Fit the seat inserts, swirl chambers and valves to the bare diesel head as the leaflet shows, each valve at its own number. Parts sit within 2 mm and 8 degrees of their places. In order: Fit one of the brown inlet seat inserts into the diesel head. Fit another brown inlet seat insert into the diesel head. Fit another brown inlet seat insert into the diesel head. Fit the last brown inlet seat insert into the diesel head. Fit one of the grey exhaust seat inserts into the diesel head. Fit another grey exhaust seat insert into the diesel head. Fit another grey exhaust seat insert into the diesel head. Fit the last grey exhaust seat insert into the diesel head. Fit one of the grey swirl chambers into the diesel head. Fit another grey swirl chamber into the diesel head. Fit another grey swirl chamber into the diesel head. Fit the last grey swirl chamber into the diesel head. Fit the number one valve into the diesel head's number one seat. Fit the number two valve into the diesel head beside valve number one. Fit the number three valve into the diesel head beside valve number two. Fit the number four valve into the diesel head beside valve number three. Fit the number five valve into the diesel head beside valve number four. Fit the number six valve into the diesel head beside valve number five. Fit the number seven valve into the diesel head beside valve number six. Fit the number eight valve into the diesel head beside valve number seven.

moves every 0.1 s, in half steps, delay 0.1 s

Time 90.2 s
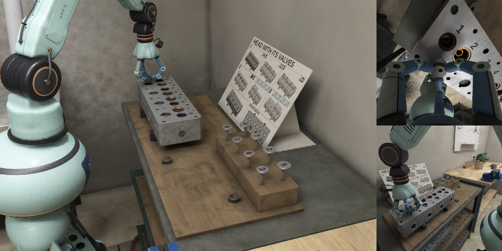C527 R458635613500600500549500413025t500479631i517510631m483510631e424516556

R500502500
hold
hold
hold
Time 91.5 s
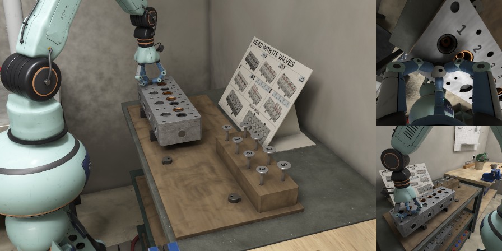C527 R458639613500600500548500412024t500479631i517510631m483510631e425517557

hold
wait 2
R500498500t500508495i488494492m512493491
Rt500500499i499500500m501500500
R500498500t500498500i502501500m498501500
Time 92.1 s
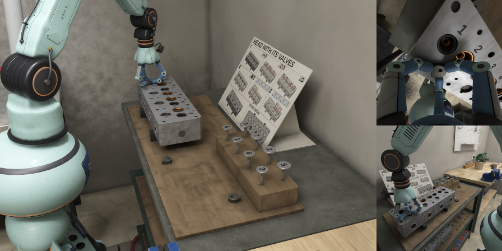C527 R458639613500600500548500412024t500479631i517510631m483510631e425518557

Rt500497500i503501500m497502500
hold
Ri501501500
R500498500t500499501i501501501m499501501
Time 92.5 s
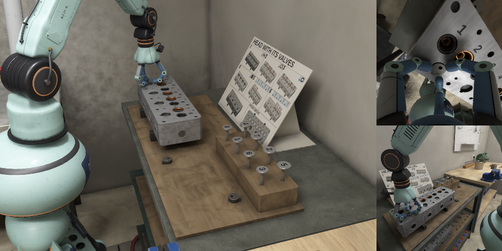C527 R458639613500600500548500412030t500476631i520511631m480511631e425518557

R500492500i502502501m499501501
R500486500
R500480500i501501501m499501501
R500478500
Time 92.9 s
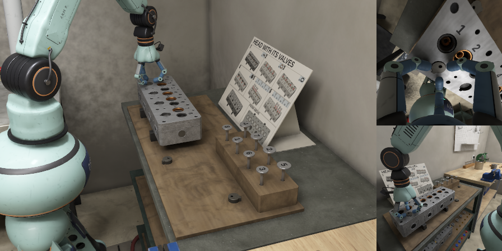C527 R458637613500600500548500412033t500475632i521512632m479512632e425517557

R500486500
hold
R500500500
Rt500511500i491495500m509495500
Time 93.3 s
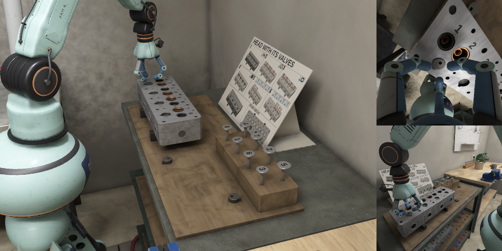C527 R458634613500600500548500412034t500475632i522512633m479513632e424516555

Rt500505498i493496497m506496497
Rt500503500i497498500m503498500
Rt500502500i496498500m504497500
Rt500502501m503498501
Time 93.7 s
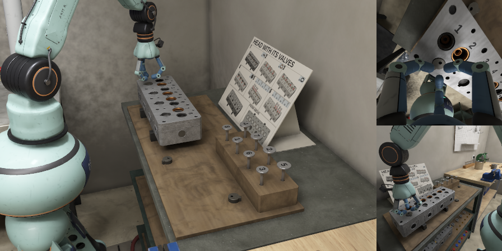C527 R458634613500600500548500412021t500480632i516509632m484509631e424516555

Rt500503501m503498501
Rt500501500i498499499m502499499
Rt500508495i489494492m511494492
Rt500502500i500500501m501500500
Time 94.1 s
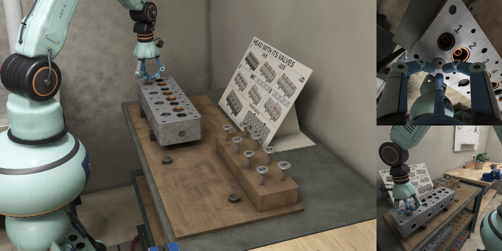C527 R458634613500600500548500412014t500483632i513507632m487507632e424516555

Rt500504498i495497497m505497497
Rt500498503i505503504m495503504
hold
hold
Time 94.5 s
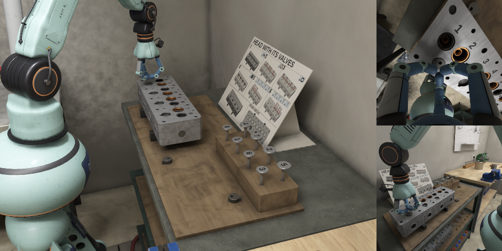C527 R458634613500600500548500412007t500487631i510506631m491506631e424516555

Ri502501501
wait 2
R499504499
R499506499
R497508500
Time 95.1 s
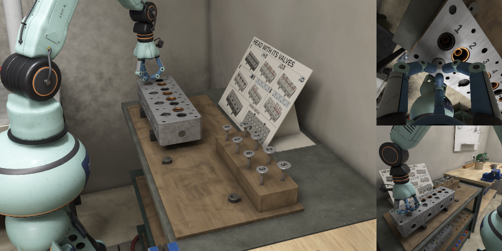C527 R458635613500600500548500412013t500486633i512507632m488507632e424516555

R499508501
R500508500
R500508500
R500508500
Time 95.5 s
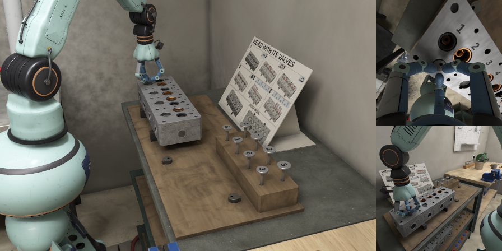C527 R457636613500600500548500412013t500486633i512507632m488507632e424516556

R500508500
R500506500
R500504500
hold
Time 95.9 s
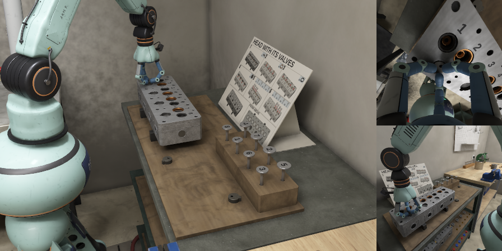C527 R457638613500600500548500412013t500486633i512507632m488507632e425517557

hold
R500496500
R500490500t500494500i505503500m495503500
R500490500t500489500i510505500m490505500
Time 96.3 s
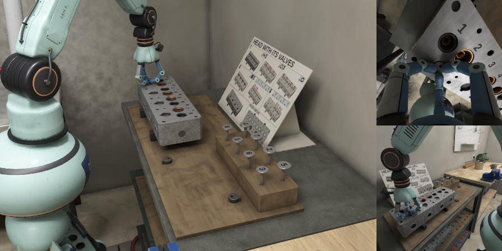C527 R457638613500600500548500412013t500486633i512507632m488507632e425517557

R500492500i509505500m491505500
hold
hold
hold
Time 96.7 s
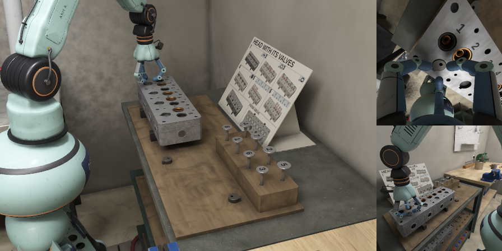C527 R457636613500600500548500412033t500475633i521512632m479512632e424516556

hold
hold
R501486501t500495500i504503500m496503500
R509474503
R530468512500494500500
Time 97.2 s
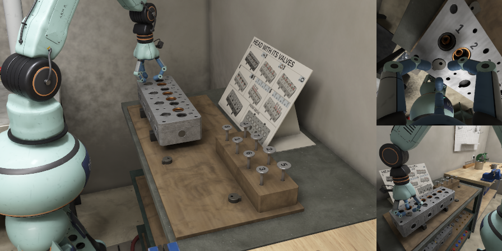C527 R458634613500600500548500412039t500472633i524514633m476514633e424516556

R556472522500486500500i502501500m498501500
R575484529500482500500
R585496532500482500500
R589510534500484500500
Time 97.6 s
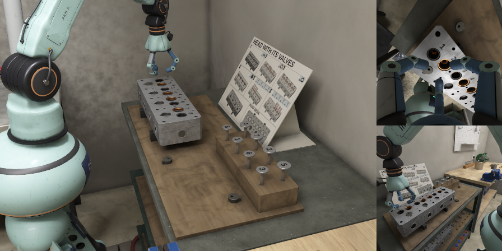C527 R471629618500600500557500418045t500470633i526515633m474515633e428519557

R586520534500484500500
R580536531501484499500
R570552527501484499500
R542572517501484499500
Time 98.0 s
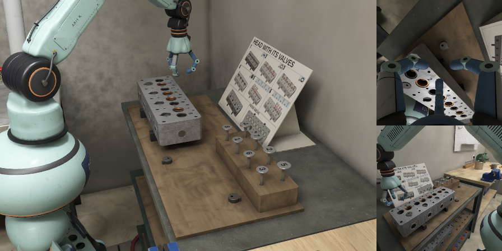C527 R490635624499600500567500426045t500470633i526515633m474515633e439531564

R514586505501484499500
R500582500501490499500
R499570499
R500550500
